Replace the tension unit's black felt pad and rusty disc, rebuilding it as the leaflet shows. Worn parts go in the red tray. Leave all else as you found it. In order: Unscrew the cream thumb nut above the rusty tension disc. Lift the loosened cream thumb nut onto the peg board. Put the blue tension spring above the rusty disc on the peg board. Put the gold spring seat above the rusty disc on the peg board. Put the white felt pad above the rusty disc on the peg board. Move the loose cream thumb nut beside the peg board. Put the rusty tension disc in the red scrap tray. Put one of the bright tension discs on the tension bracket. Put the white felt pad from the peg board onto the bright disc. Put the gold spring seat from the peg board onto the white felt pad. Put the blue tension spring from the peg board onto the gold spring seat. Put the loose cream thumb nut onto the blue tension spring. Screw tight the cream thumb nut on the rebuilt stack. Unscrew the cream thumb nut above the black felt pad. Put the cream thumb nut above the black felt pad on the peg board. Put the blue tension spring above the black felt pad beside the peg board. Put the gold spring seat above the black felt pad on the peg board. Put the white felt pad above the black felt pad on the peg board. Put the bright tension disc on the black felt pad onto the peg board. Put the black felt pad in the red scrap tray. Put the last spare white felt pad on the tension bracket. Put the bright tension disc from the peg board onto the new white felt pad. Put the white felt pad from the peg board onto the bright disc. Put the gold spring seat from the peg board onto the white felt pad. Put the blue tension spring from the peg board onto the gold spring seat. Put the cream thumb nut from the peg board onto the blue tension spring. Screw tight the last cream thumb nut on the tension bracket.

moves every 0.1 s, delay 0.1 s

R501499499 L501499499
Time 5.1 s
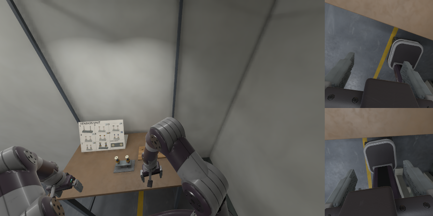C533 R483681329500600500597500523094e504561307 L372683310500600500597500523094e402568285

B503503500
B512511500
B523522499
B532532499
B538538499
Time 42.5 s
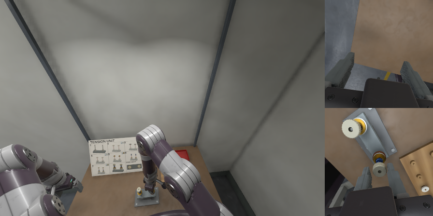C533 R483705323500600500533500594033e490579317 L372684310501600500597500523094e401567285

R501499500500554500483
R501499499500542500500
R501499500500522500500
R502498501500502500500
R502496501501488500500e504497497
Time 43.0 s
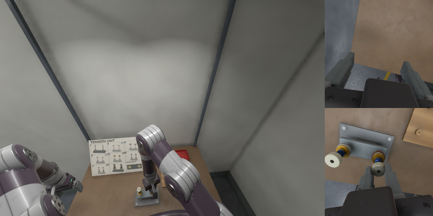C533 R483705323500600499587500550025e490579318 L372684311501600500597499523094e401567286

R502495501501473500500
R502495501500458501500
R501495500500449501500
R501495500501446501500
R500495499500445501500
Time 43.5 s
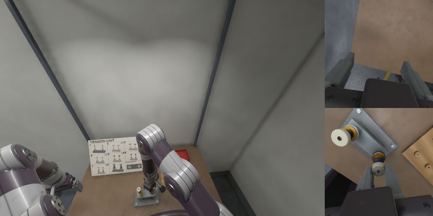C533 R483704323501600499539501592025e490578317 L372683310500600500597500523094e401567285

R500496498500445500500
R500499498500446500500
R500499497500446501500
R501500497499446501500
R502500499499446501500
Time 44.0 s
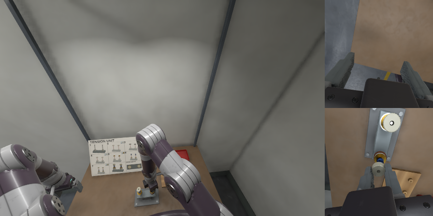C533 R483703323501600500445501583025e490577317 L372683310501600500597499523094e401567285

R502500500499447501500
R502500500499448501500
R501500499499447500500
R501500499499447500500
R500500499499461500500
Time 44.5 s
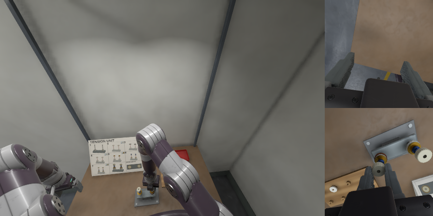C533 R483703323501600500400501500025e490577317 L372683310500600500597500523094e401567285

R501500499499482500500
R501500499
hold
R502501499
R502501499500500500500
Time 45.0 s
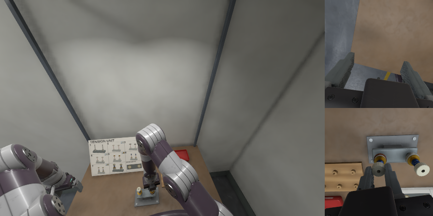C533 R483703323501600500403501474025e490577317 L372683310501600500597500523094e401567285

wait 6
Re501502499
Re501502498
Re506503494
Re509503491
Re513504488
Re517505483
R502497499e502498498
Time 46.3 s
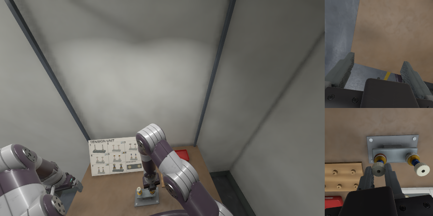C533 R483703323501600500404501474025e490577317 L372683311501600500597500523094e401567285

R502492499e503493495
R503488500500509500500
R504487501500522500500
R509490505500535500500
R514494510500546500500
